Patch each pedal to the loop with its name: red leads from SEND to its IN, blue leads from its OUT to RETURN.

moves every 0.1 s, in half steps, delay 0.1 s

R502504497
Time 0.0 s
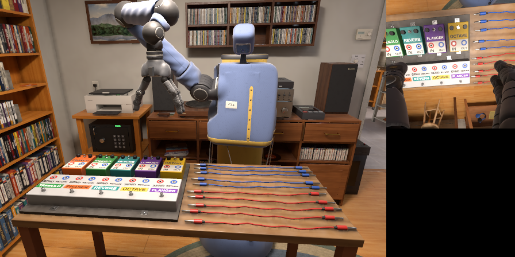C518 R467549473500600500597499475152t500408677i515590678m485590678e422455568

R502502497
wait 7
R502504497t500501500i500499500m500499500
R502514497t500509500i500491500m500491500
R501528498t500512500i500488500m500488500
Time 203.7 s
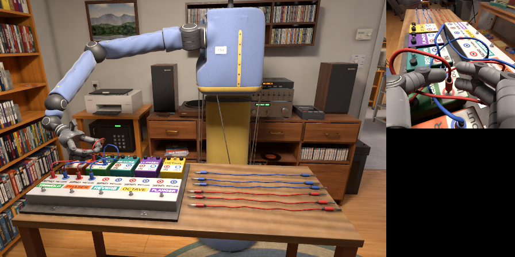C518 R393601485582542461457500410014t500481659i515518660m485518660e365497608

Rt500503500i500495500m500495500
Rt500504500i500495500m500499500
R502502497502500501500t500499500i500495500m500501500
Ri500495500
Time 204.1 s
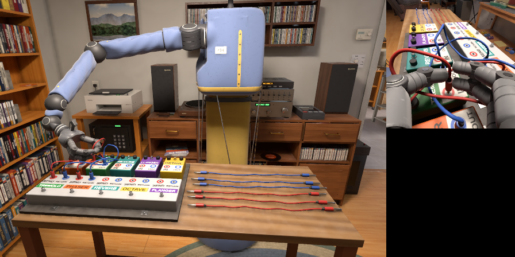C518 R393601485582542461457500410005t500485659i515511660m485514661e365497608

Ri500495499
Ri500494500
Rt500505497i500497498m500496498
Rt500513493i500492494m500490495
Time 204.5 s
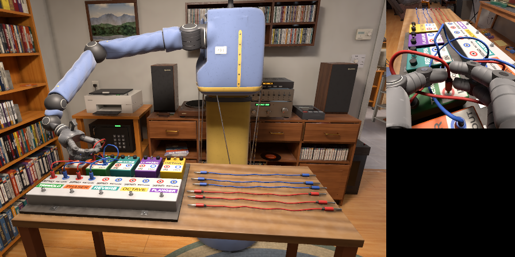C518 R393601485582543462457500410004t500483659i515506660m485515660e365497608

Rt500520488i500487491m500485492
Rt500519487i500486490m500484491
R503504499t500518488i500486491
Rm500483491
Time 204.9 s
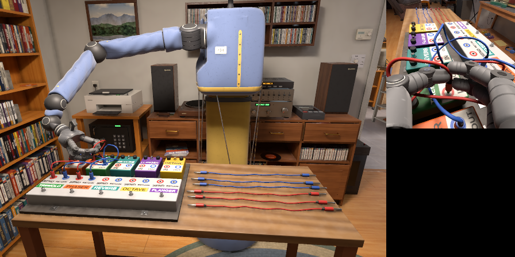C518 R393601485582543461457500410000t500488657i515503658m485513659e365497608

R503506499i500487492
R503508499
R503514502
R507522504
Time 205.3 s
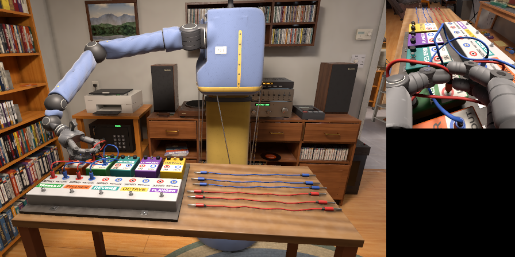C518 R393602484582543461458499409000t500489657i515503658m485513659e365497608

R507528504t500517489
R507534504
R505538503
R506534501
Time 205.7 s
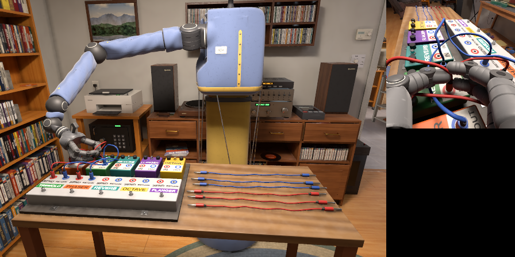C518 R393605485582543461458499409000t500489656i515502658m485514659e366499607

R506530501
hold
hold
R506520501t500514492i500492495m500484493
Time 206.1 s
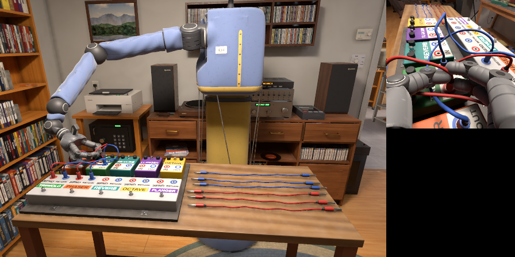C518 R394607485581543461458498409000t500489656i515501657m485515659e366500606

R506514501t500504497i500503499m500493496
R504508500t500492502i500516502m500503500
R504504500t500487503i500520503m500506501
R495498504t500486504i500520504m500507501
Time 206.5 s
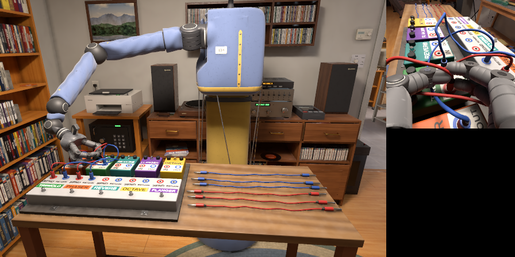C518 R394606485581544461458499409000t500488655i515505656m485516659e366499607

R483490509t500489502m500506501
R472484511t500494501i500503501m500504501
R466482510t500498500i500499500
R464474506t500502500
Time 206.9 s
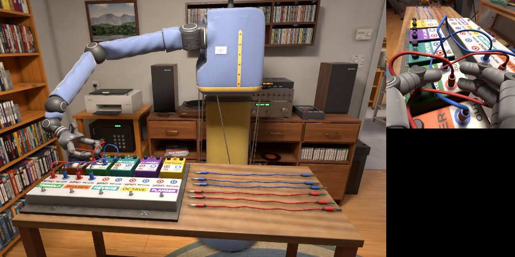C518 R390604487582543461457500410027t500474659i515524660m485523660e365498608

R465468504t500504500
R468466502m500500501
R477470500m500499500
R488484497
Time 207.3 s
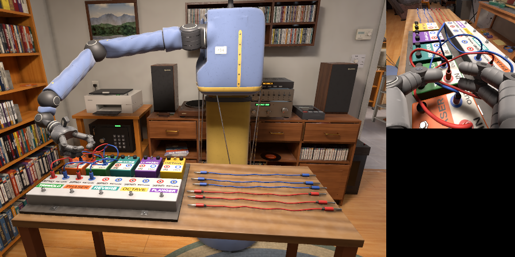C518 R382598489582543461457500410024t500476659i515522660m485524661e365495610

Rm500498499
hold
hold
hold
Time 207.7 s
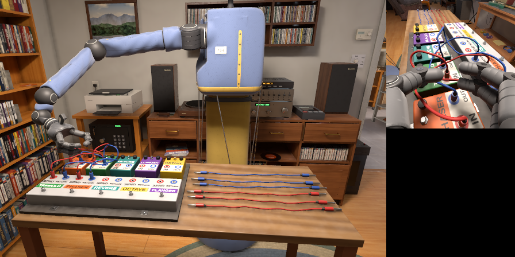C518 R380595489582543461457500410023t500477659i515522660m485522660e365494609

hold
R501486498496498502500
R501468498491494506500
R502442497487492511500
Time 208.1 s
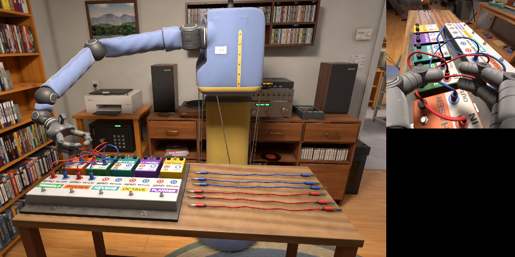C518 R380594489582543461458499409023t500477659i515522660m485522660e365494610

R505420496483488516500
R511402497478482522500
R523396497474478524500
R550416495472476523500
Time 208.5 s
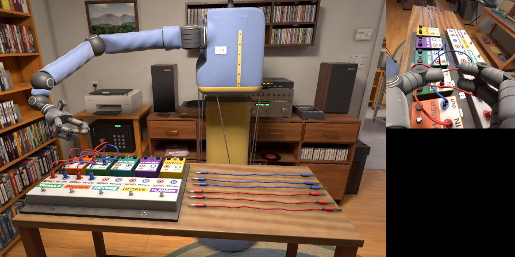C518 R381578489580547462467482407023t500477659i515522660m485522660e364487615

R581448493472476523500
R615474492471474525500
R636490491471472525500
R649500489470472526500
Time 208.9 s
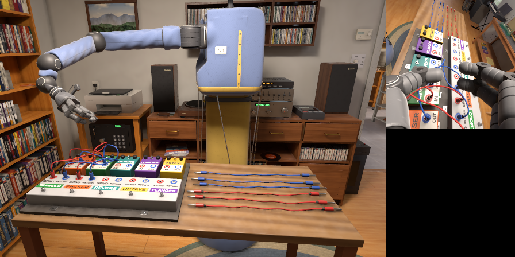C518 R397565488577554465488458410023t500477659i515522660m485522660e363483621

R649500489470472526500
R652500492471470525500
R651500491471468525500
R651502491471466525500
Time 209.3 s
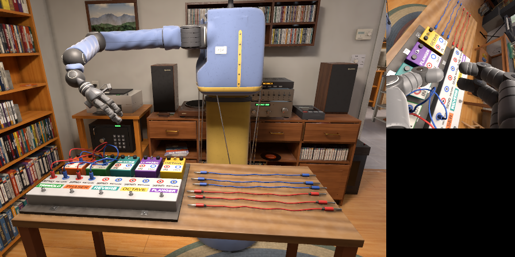C518 R428564486572562469517440422023t500477659i515522660m485522660e363483619

R653500490472466523500e502498462
R653500490474466524500e508496451
R651498491474466524500e508494440
R651500491475466522500e513496428
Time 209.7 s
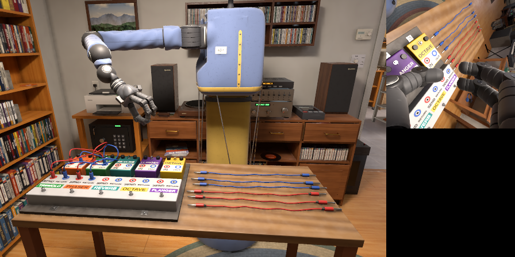C518 R460564484567569473546432443023t500477659i515522660m485522660e365483604

R652500492475464522500e518498415
R651502491476464521500e528498412
R651504491476462521500e535496395
R645508492479462520500e545494391
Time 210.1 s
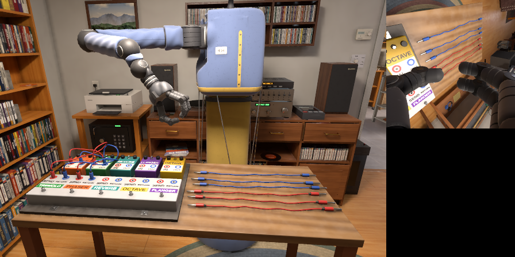C518 R492563483562575476569434471023t500477659i515522660m485522660e371483579

R639514490479464520500e552494391
R633516492480466518500e559492395
R632520494481466516500e567494398
R629520491481466516500e576494397
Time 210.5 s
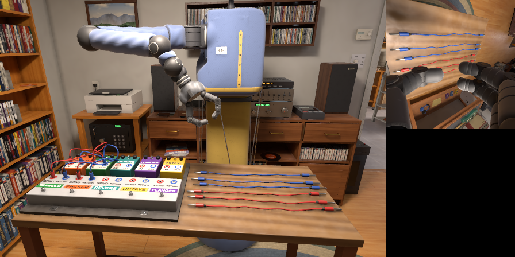C518 R522566481556581480582443502023t500477659i515522660m485522660e385481549

R626524492483466516500e583500401
R625524494483464516500
R624522493485464514500e587568422
R624522493485466514500e598566423
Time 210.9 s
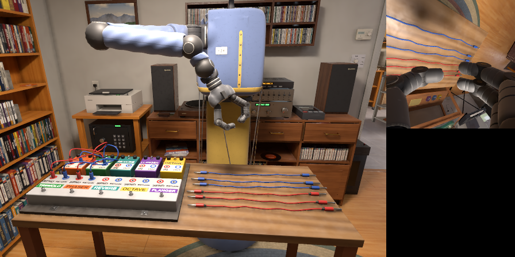C518 R549570479551585484584455530023t500477659i515522660m485522660e407481523

R624526493486466515500e608530422
R626522492486464515500e615532429
R626522492486464515500e615526437
R628524493486462515500
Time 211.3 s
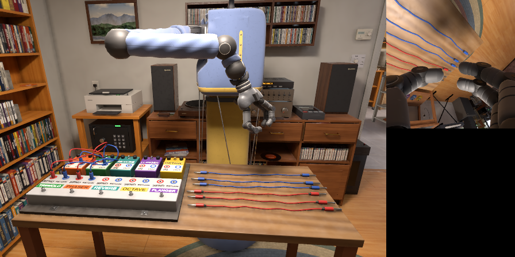C518 R575574478545588488577469556023t500477659i515522660m485522660e434492503

R628526493486462515500
R626536492487458513500
R624556493487454513500
R599578494487454513500e612506477
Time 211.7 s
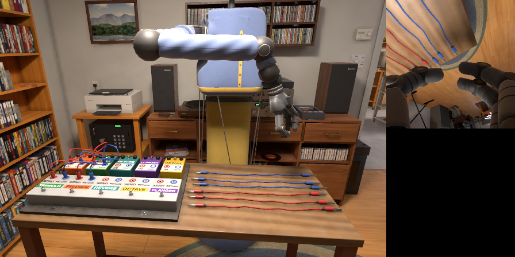C518 R602580476538592492559483579023t500477659i515522660m485522660e466492490

R570594496487458513500e587514487
R540604496489462510500e559526496
R520604498492466509500
R511600497493468508500
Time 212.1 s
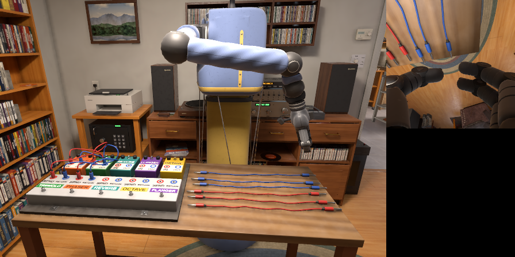C518 R619598476531595496532494595023t500477659i515522660m485522660e489496486

R509592496494472506500
R508572495497480505500
R505548496498488503500
R503526499499494502500
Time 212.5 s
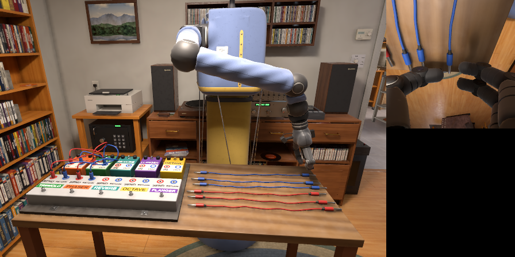C518 R621617476527596498511499599023t500477659i515522660m485522660e498503486

hold
hold
hold
R502504497
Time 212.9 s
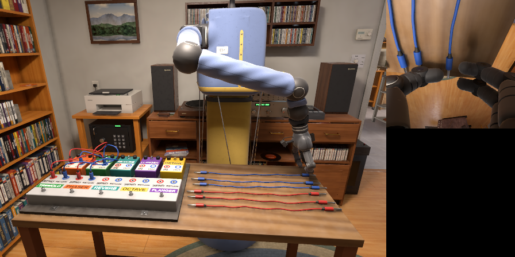C518 R621619476526597498509499600023t500477659i515522660m485522660e499504486

hold
R502506497
hold
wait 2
R502516497
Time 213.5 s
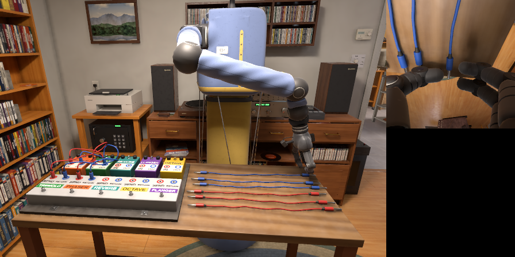C518 R621620476526597498509499600023t500477659i515522660m485522660e499505487

R501528494498500499500
R501536494
R501534494
R504530498e495508501
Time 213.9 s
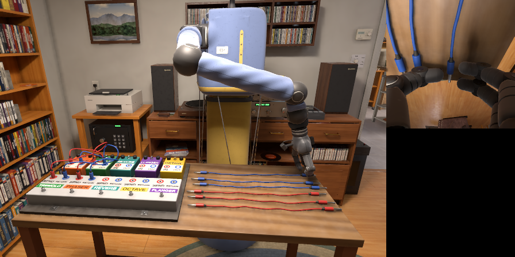C518 R621624475526596498509500600023t500477659i515522660m485522660e499507487

R503524499e493502500
R501514498
hold
hold
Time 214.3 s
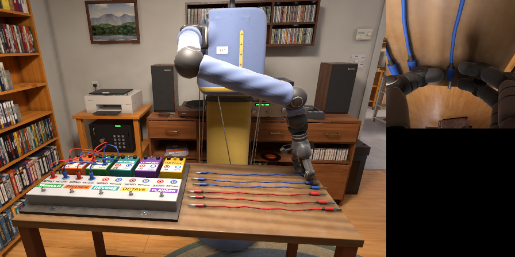C518 R621628475527596498509500600022t500477659i515522659m485522660e500509487

Ri500500501
Rt500504500i500497501m500496500
Rt500505500i500496501m500495500
Ri500496501m500495500
Rt500504500i500496501m500495500
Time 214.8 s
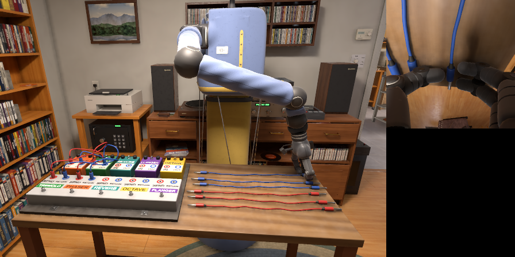C518 R621628475527596498509500600017t500480659i515519659m485519660e500509487

Rt500503500i500496501m500495500
Rt500503500i500496501m500495500
Rt500504500i500496501m500495500
Rt500499500i500499501m500499500
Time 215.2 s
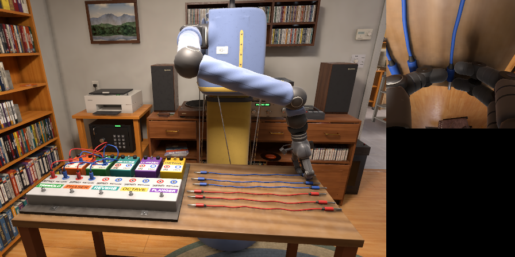C518 R621628475527596498509500600008t500484659i515515660m485514660e500509487

Rt500504496i500497498m500496497
Rt500510493i500493496m500491495
Rt500514491i500490494m500488493
R501492498500502500500t500512493i500491496m500489494
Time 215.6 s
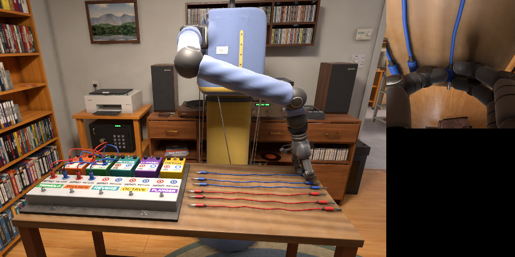C518 R621628475527596498509500600007t500484659i515513659m485513660e500509487

R499474497500506500500i500492496
R492452498504514498500t500510494i500494497m500491495
R484436500506524494500
R471416501510538492500
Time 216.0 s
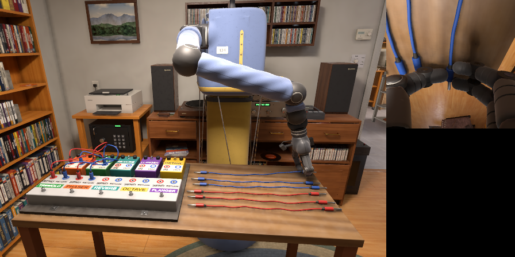C518 R620622475527596497514499599006t500484659i515512659m485513660e497507487

R460396501513550487500t500512493i500493496m500489494e399464504
R448384501517560484500t500513491i500492495m500488493
R440382503522566483500t500514491i500491495
R430386504527574479500t500515491i500490495m500486493
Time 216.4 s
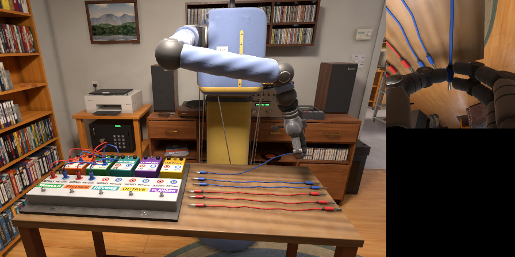C518 R612600476534594494547489588006t500484659i515512659m485513660e479501488

R421396504531580476500
R412406503537586473500e346500554
R406414504543588472500e343506566
R403424507546588470500e339516580
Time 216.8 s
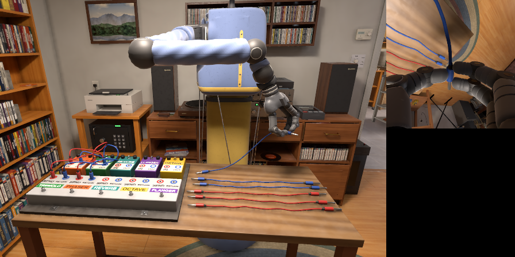C518 R595576477546588489582463543006t500485659i515512660m485513661e451499496

R400432507550586467500e340520595
R396444505553584467500e342524608
R396454505554580465500e348526621
R395466507556576466500e353526631
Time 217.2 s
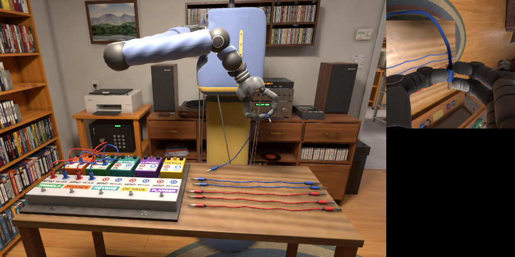C518 R573560480558580485575440472006t500485659i515512660m485513661e422503513

R395470507558572465500
R394472506558566465500
R394474506556562466500
R396476505554556469500e392494652
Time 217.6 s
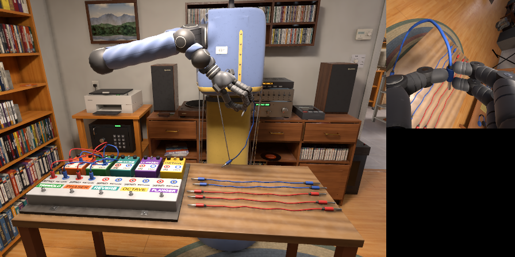C518 R550551482569570482529450419006t500485659i515512660m485513661e397508538

R399476504550548472500
R402474504544540473500
R404472505538534476500
R411472505529526483500
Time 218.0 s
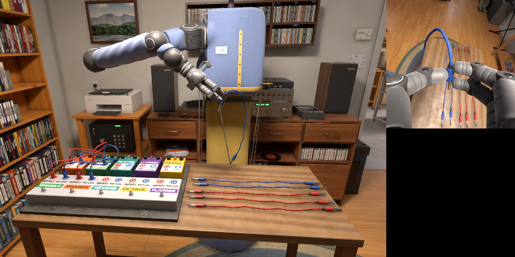C518 R528545484576562478487482403006t500485659i515512660m485513661e380507564

R419472502522518487500
R432474501514508492500e459462599
R442472500t500514491m500486492e466458583
R461476500t500511493i500493496m500489493
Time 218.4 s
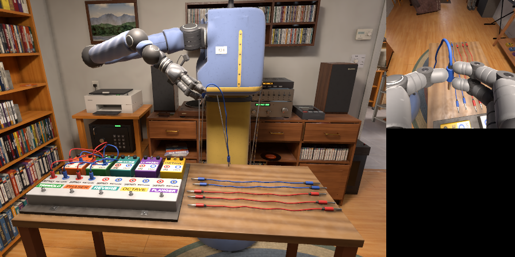C518 R510538486579557477472500404006t500485659i515512660m485513661e372502582

R478480498500500500500t500511494m500489494
R500480496
R522482495
R545486495
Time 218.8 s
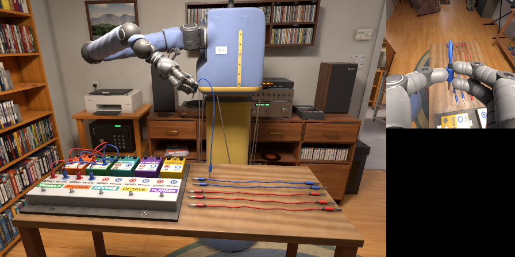C518 R504532487579557477472500404006t500484659i515512660m485513661e370498586

R563488496
R579492496
R588500497e512504468
R599510499
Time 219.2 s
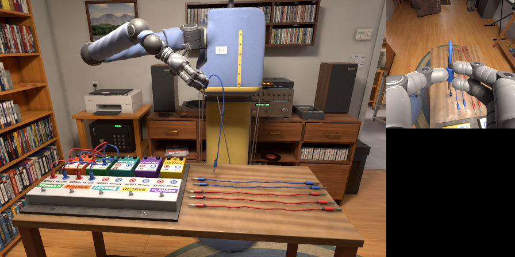C518 R514529486579557477472500404006t500485659i515512660m485513661e374500575

R606518499t500511493m500488493
R593522498m500489493
R567520498t500512492i500492496m500488493e524552479
R549518499t500514491i500491495m500487492e530582490
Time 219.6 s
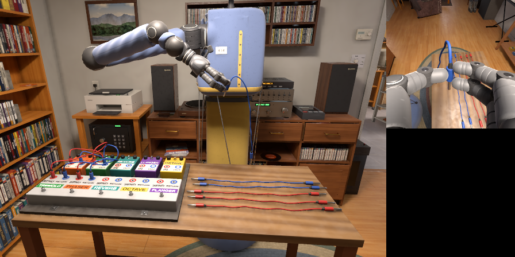C518 R537532486579557478472500404006t500485659i515512660m485513661e383505558

R542520500t500511493i500493496m500488493e533598496
R500528504e500566539
R443536510
R399540516
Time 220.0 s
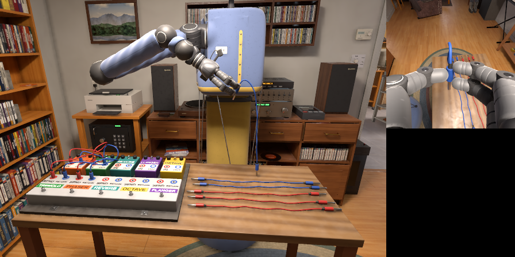C518 R544536487579557478472501404006t500484659i515512660m485513661e391523554

R384542519
R385550508
R391560490501500498500
R401572475499502495500
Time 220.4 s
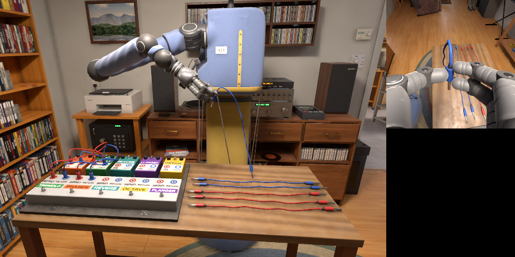C518 R520544491579557477472500404006t500484659i515512660m485513661e378520578

R403582463497506489500e459474618
R404586461495508485500e466476610
R403588463493510481500t500512493i500492496e474480601
R402586469492510479500t500514491i500491495m500487492
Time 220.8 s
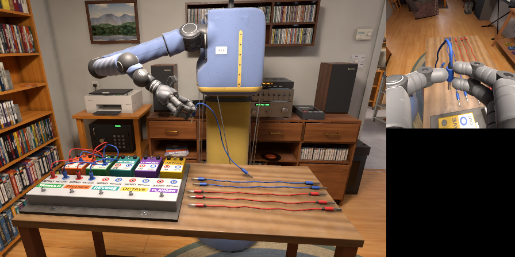C518 R499560485582551474469500405006t500484659i515512660m485513661e372519597

R400588477493510477500t500515490i500490494m500485491
R400586484492510479500
R402584488494510480500
R415580490495508485500
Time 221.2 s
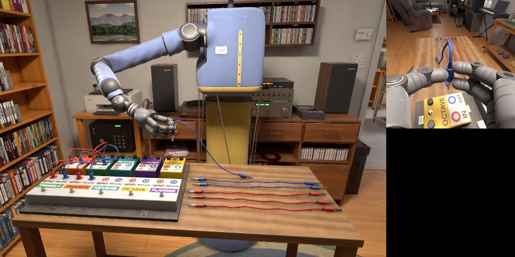C518 R479575481587537467464500407006t500485659i515512660m485513661e370520610

R429574490496506488500
R450566491
R465560493499504497500t500513492i500492496m500487493
R480546495t500511493i500493496m500489493
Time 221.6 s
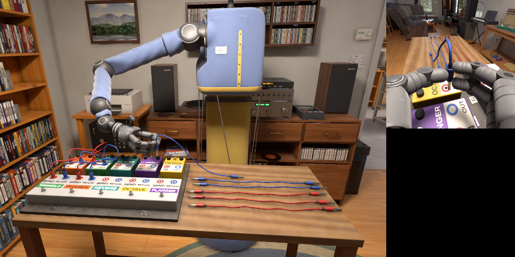C518 R460593479589526462460500408006t500485659i515512660m485513661e371524614

R489536496
R497522498
hold
hold
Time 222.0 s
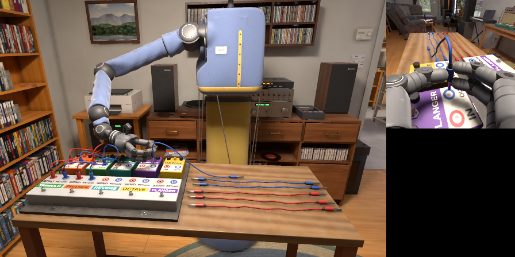C518 R457600479588526461459500409006t500484659i515512660m485513661e372527613

R502502497
hold
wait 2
R501500498
hold
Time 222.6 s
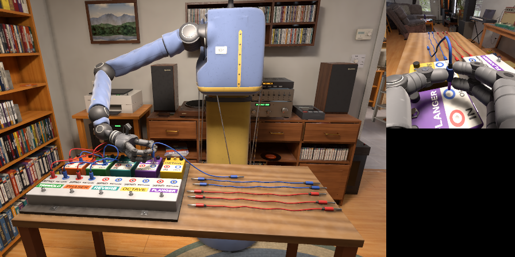C518 R457600479588526460459500409006t500484659i515512660m485513661e372527613

hold
hold
R500510496503500499500
R499516495504500498500e497492505
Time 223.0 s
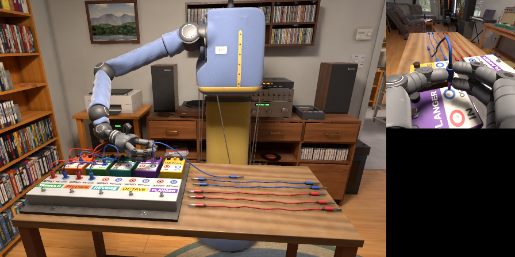C518 R457600479588526461459500409006t500484659i515512660m485513661e372527613

R499518495
R500514496
R502514497
R501514498
